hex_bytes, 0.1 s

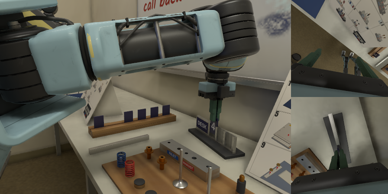R 235 231 683, -1 100 -2, 96 1 28, 4. L -421 29 988, 0 100 0, 83 0 -56, 110. Base. Camera 322, 0 23 97, 100 0 0

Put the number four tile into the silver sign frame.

800800817800800800FFD800800800800800800000800800800
